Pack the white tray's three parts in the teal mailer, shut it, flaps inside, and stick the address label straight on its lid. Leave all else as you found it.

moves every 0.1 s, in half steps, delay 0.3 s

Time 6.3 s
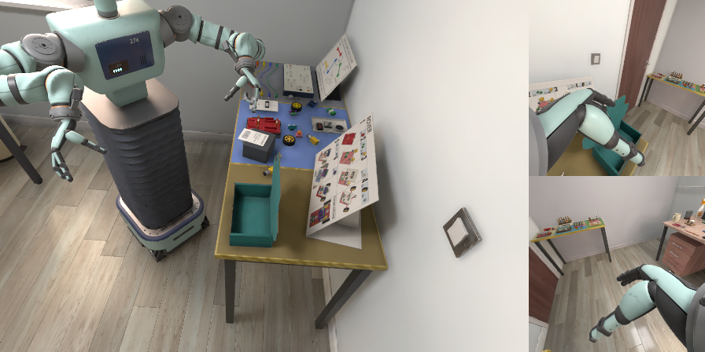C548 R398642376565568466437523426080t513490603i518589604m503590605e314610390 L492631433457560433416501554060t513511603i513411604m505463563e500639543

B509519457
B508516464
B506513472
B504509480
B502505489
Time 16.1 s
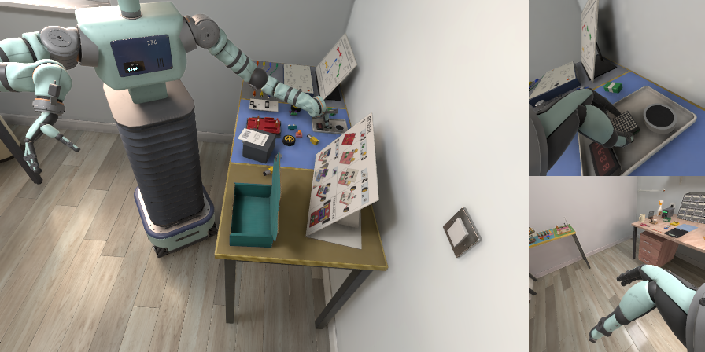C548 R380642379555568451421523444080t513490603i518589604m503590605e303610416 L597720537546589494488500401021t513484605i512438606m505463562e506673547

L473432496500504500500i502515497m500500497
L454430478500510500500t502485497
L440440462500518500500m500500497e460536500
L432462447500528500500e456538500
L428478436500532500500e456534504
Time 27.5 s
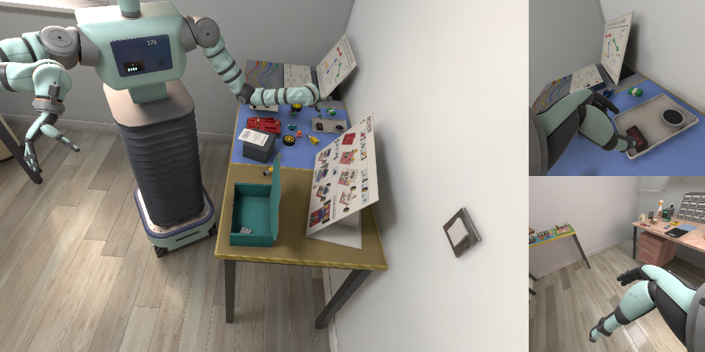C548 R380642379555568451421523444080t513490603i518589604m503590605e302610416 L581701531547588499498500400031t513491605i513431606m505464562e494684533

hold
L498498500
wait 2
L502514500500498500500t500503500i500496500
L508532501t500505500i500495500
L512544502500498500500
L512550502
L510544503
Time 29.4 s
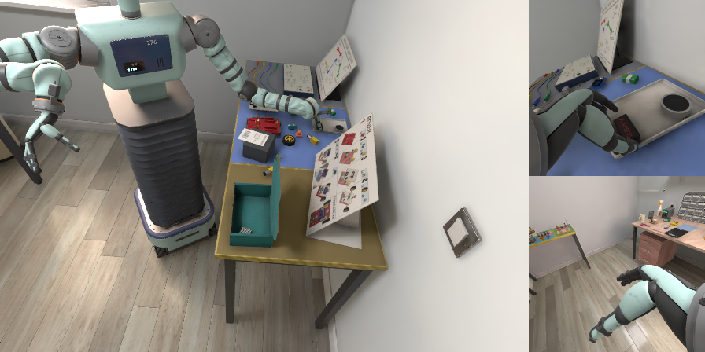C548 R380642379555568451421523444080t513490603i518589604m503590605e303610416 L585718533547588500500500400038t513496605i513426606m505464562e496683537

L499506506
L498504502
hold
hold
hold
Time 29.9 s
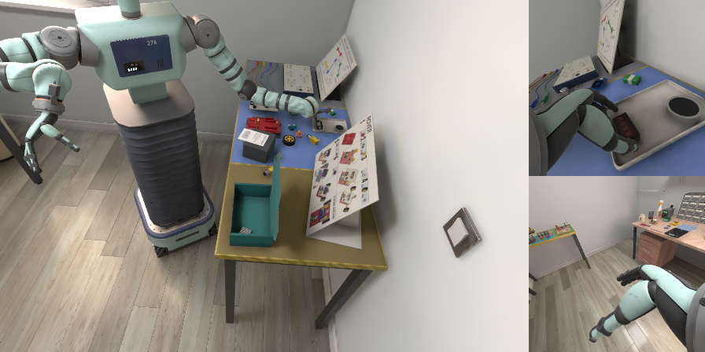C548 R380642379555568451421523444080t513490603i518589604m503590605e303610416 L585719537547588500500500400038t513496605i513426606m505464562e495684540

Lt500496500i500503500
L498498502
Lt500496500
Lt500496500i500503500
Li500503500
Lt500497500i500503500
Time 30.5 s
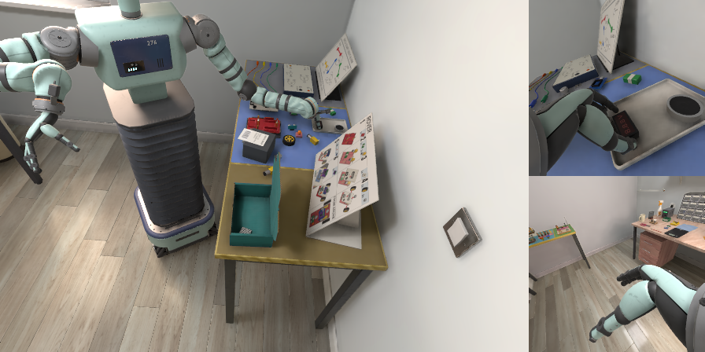C548 R380642379555568451421523444080t513490603i518589604m503590605e303610416 L585720537547588500500500400034t513493605i513428606m505464562e495684540

Lt500496500i500504500
L498494500i500504500
L498480500t500500499i500501500
L495462497t500495499i500506499m500500499
L488444490t501489499i501511499m500500497
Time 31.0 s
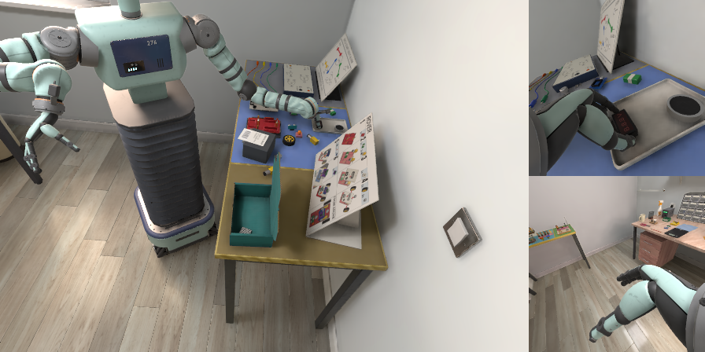C548 R380642379555568451421523444080t513490603i518589604m503590605e303610416 L585720537547588500500500400029t513489605i513431606m505464562e495684540

L479432479t501486499i501513498
L464432459500508500500m500500497e482512474
L451442440500516500500t500485498i501515498m500500497e472516476
L441462430500526500500e461522479
L436480422502532500500t501485498m500500497e454524488
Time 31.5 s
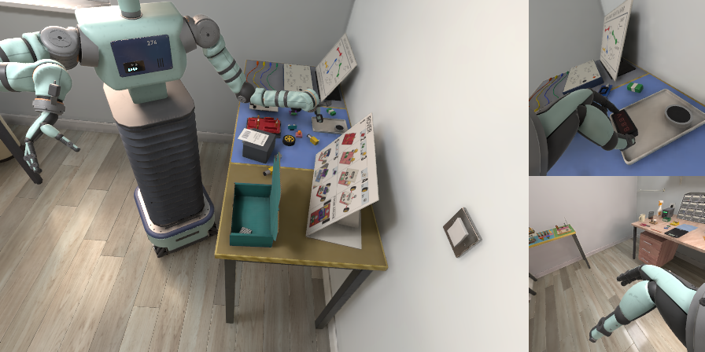C548 R380642379555568451421523444080t513490603i518589604m503590605e303610416 L583709534547588500500500400027t513488604i513433605m505464560e494685536

L434492419500534500500e454522490
L433496417500532502500e456518488
L431496417500530502500m500500498e460516486
L431496417498528500500e461514483
L431496417498526500500e465510479
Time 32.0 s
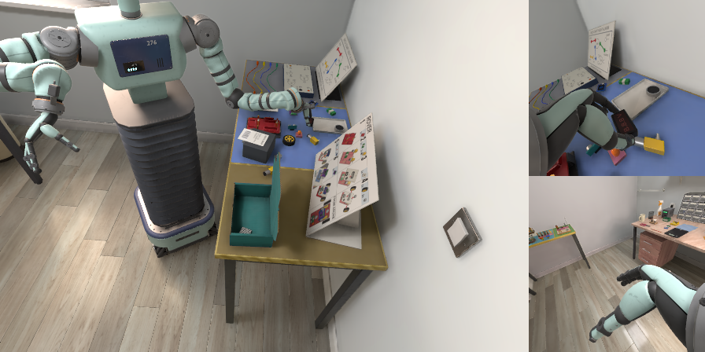C548 R380642379555568451421523444080t513490603i518589604m503590605e303610416 L566700511545588487472500404027t513488605i512434605m505464555e483691532

L432494419500524502500m500499499e466508475
L432494419500524502500e468506472
L434496419500524500500e470504472
L434494421498522500500e471502470
L432492421498520500500e473498468
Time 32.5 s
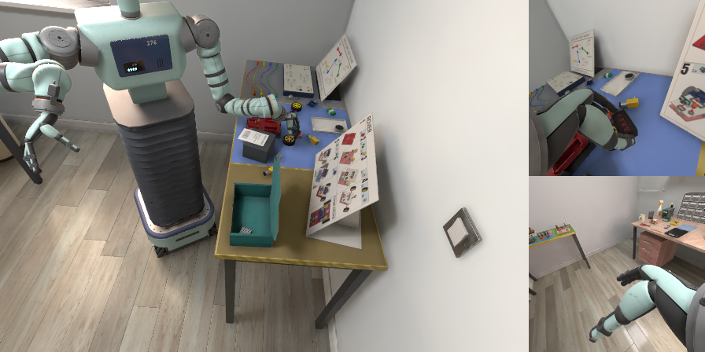C548 R380642378555568451421523444080t513490603i518589604m503590605e303610416 L548699488541588477450501414027t513488605i512434605m505463553e473694526

L432492421500522500500e475496467
L434494419500524502500e479496469
L436492418498524502500e483494468
L436490420498526500500e486494470
L438490420498530500500e492492471
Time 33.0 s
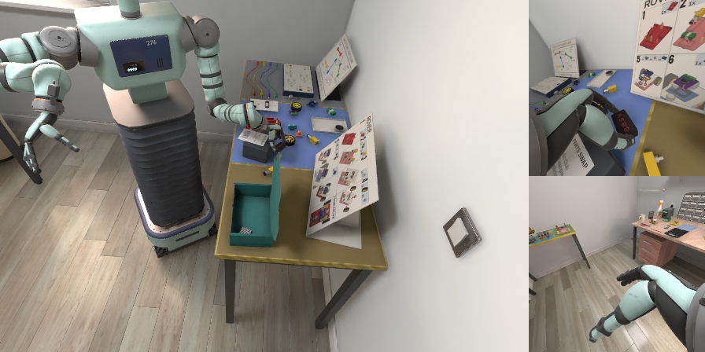C548 R380642378555568451421523444080t513490603i518589604m503590605e303610416 L529698464535588469433501426027t513488605i512434605m505463553e465694518

L440490422500532502500e500490472
L449488427500534502500
L460488435498538500500
L474490443498538500500
L482490448498538502500
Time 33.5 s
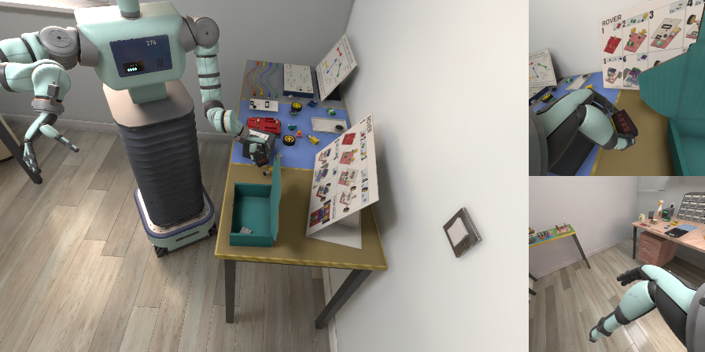C548 R380642378555568451421523444080t513490603i518589604m503590605e303610416 L512696440525589461415501447027t513488605i512434605m505463553e462692509

L490494447498538502500e553486490
L495496440498538500500e565478489
L503500435498538500500e564472483
L506504430498538502500e559466477
L509508426500538502500e558460471
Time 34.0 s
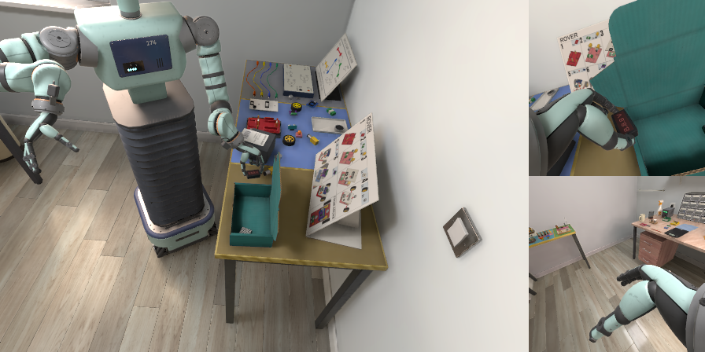C548 R380642378555568451421523444080t513490603i518589604m503590605e303610416 L505694423510589455402501480027t513488605i512434605m505463553e470689506

L513506423498536500500t500485498
L514506431498530500500
L514506445498524502500
L511502462498518502500
L509500478498512500500
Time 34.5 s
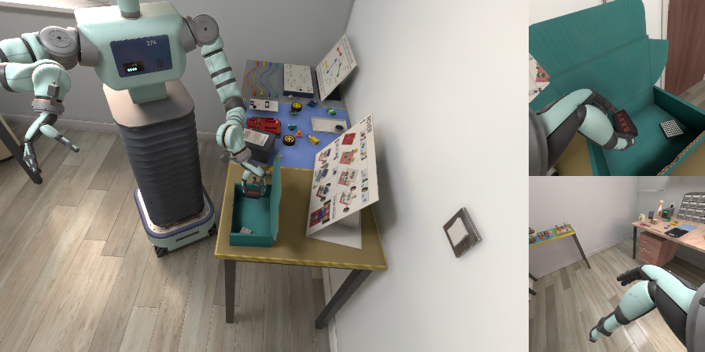C548 R380642378555568451421523444080t513490603i518589604m503590605e302610416 L507697404495589454401500512027t513488605i512434605m505463553e485680499

L505498493
L502496500
hold
hold
hold
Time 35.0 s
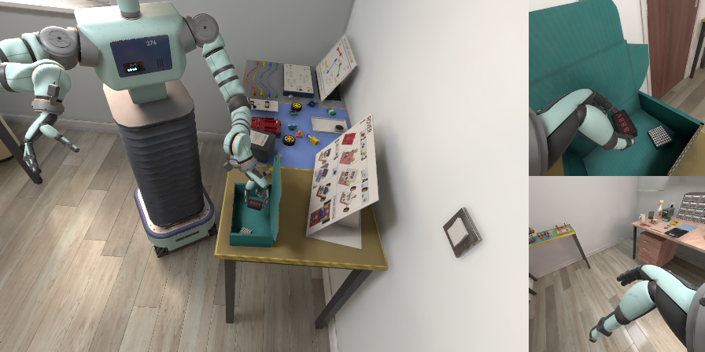C548 R380642378555568451421523444080t513490603i518589604m503590605e302610416 L509698394488589455403500526027t512488605i512434605m505463553e490674494

hold
L503496504
hold
L501496504
L501496504
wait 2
L500512498
L501528494
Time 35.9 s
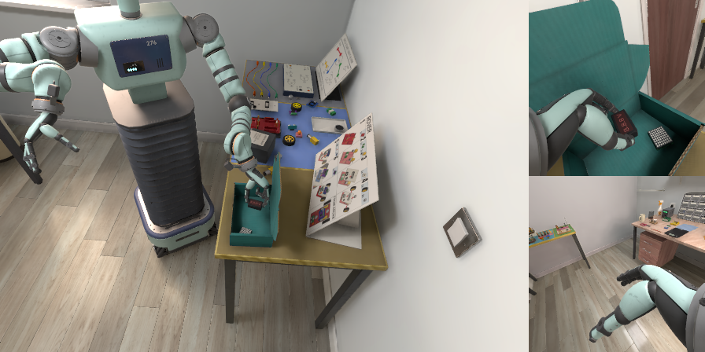C548 R380642378555568451421523444080t513490603i518589604m503590605e302610416 L509698394488588455403500526027t512488605i512434605m505463553e490674494

L501542490
L498548488
L498548488498502500500e498494488
L501546490
L503534495
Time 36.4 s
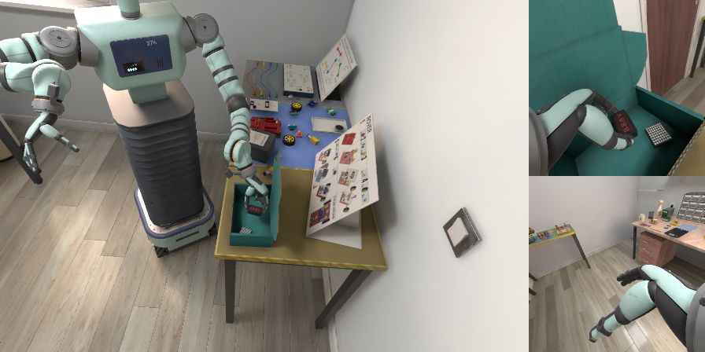C548 R380642378555568451421523444080t513490603i518589604m503590605e302610416 L509706392488588455403500526027t512488605i512434605m505463553e489674493

L500522498
L498518500
L498516502
L500514502
L500512502
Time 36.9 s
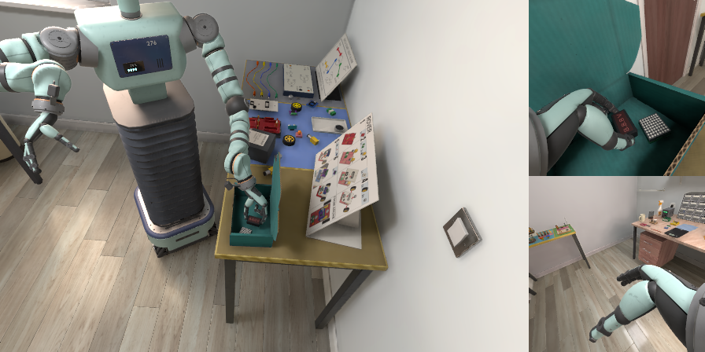C548 R380642378555568451421523444080t513490603i518589604m503590605e302610416 L509716389487588454404500527027t512488605i512434605m505463553e487673491

hold
L500500502
hold
hold
L501498504t501489499i502511499
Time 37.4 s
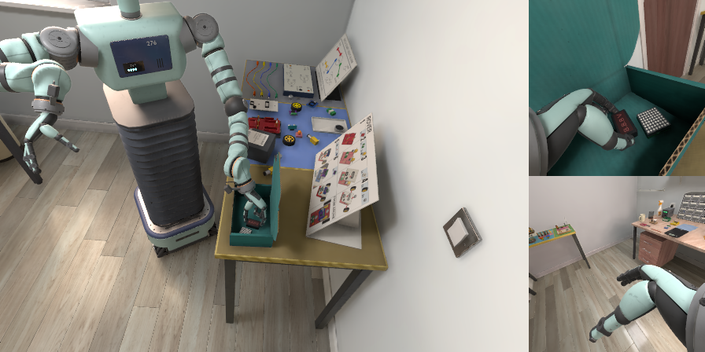C548 R380642378555568451421523444080t513490603i518589604m503590605e302610416 L509720389487588454404500527027t512488605i512434605m505463553e486673490

Lt500496500i500504500
Lt500501500i500499500
Lt500501500
Lt500502500i500498500
L500492502t500502500i500498500
L500478502t500506500i500494500m500500501
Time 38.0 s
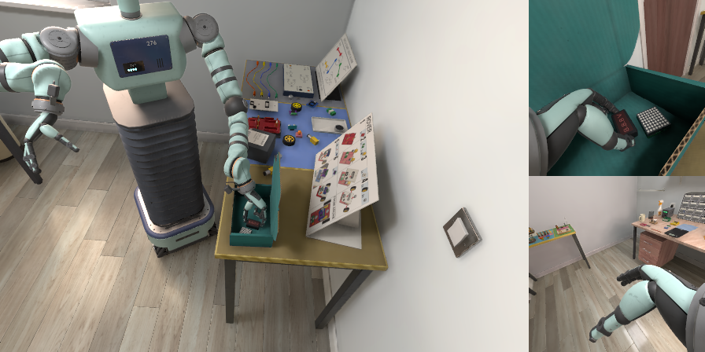C548 R380642378555568451421523444080t513490603i518589604m503590605e302610416 L509720389487588454404500527030t512490605i512432606m505463553e486673490

L501462504t500505500i500496500m500501505
L500444512m500501506
L499432522t501501500m500501506e517502518
L495422535500498500500m500500505e516506524
L491420552500494500500e508516529
L484440573500488500500
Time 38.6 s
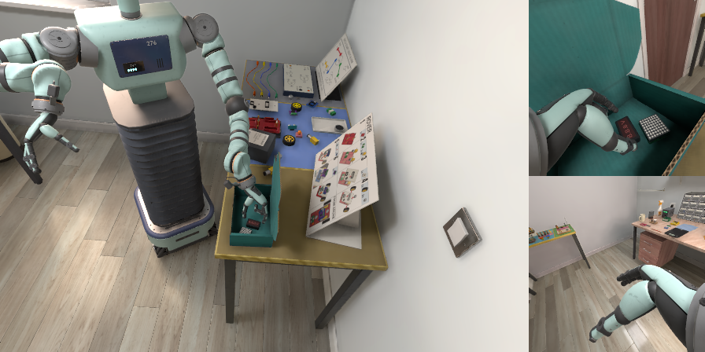C548 R380642378555568451421523444080t513490603i518589604m503590605e302610416 L509713390487588454404500527037t512495605i512427606m505464557e487673491

L481464592500480500500
L478478600500476500500
L480486602502476500500e460546556
L491490602502474500500e462540556
L505494602500472502500e460536556
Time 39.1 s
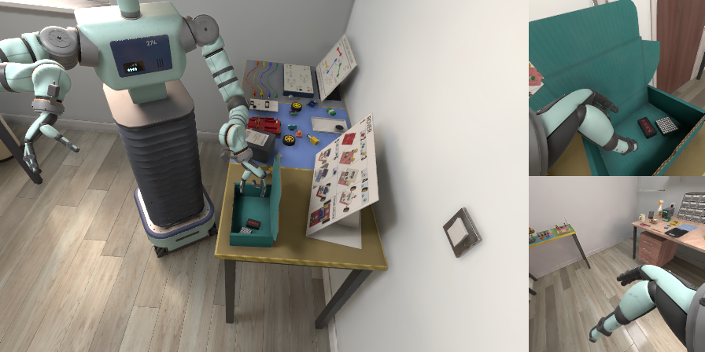C548 R380642378555568451421523444080t513490603i518589604m503590605e302610416 L505696406492588453402500518037t513495605i512427606m505464562e487681503

L523500600500470502500e466528556
L538504596502470500500e475520552
L555508585502470500500e488512546
L568512577502470500500e500506542
L575514572502472500500e508502539
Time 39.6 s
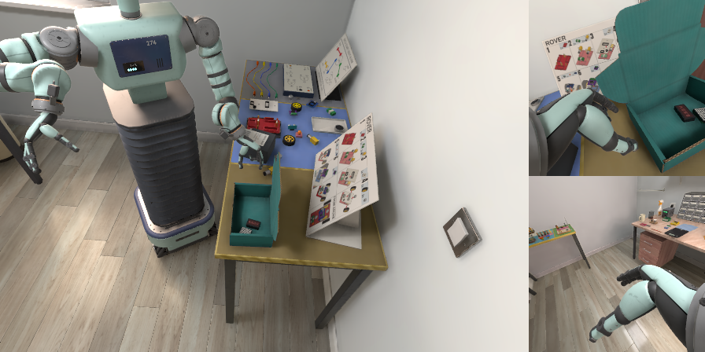C548 R380642378555568451421523444080t513490603i518589604m503590605e302610416 L505694434503588452400500493037t513495605i512427606m505464562e476692519

L577512568500474500500e513500536
L577508568500474500500e517498534
L577506570500476500500e519494534
L577504570500478500500e519492534
L575502570502480498500e521490533
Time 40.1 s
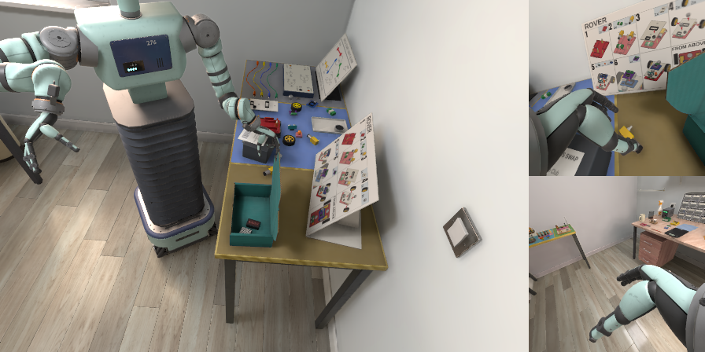C548 R380642378555568451421523444080t513490603i518589604m503590605e303610416 L523697455515588455405499467037t513495605i512427606m505464562e476693531

L575500570502480498500e523490533
L575498570500480500500e525488531
L575498570500482500500e525486531
L573496572500482500500e527484530
L573494572500482498500e526482529
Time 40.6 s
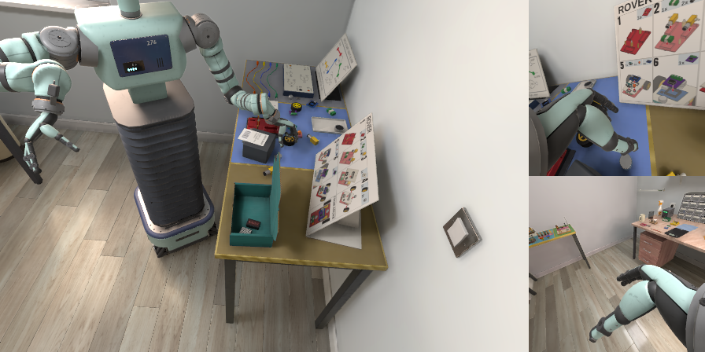C548 R380642379555568451421523444080t513490603i518589604m503590605e302610416 L544699475524588460414500449037t513495605i512427606m505464562e482691541

L573496570502482498500e526480525
L573498570502482500500e529478520
L575498570500480500500e531478518
L575498570500478498500e530478514
L575498568500478498500e531476508
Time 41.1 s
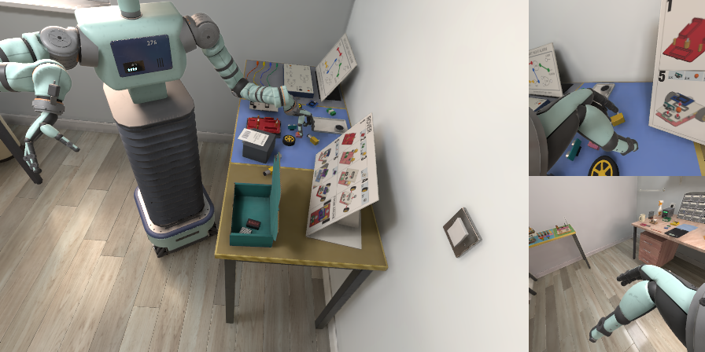C548 R380642379555568451421523444080t513490603i518589604m503590605e302610416 L562699493530588463423499436037t513495605i512427606m505464562e489686550

L575500568500478500500e533474503
L575502568502476500500e536470499
L574504566502476498500e538468495
L572504562500476498500e539466488
L560504552500478500500e536468485
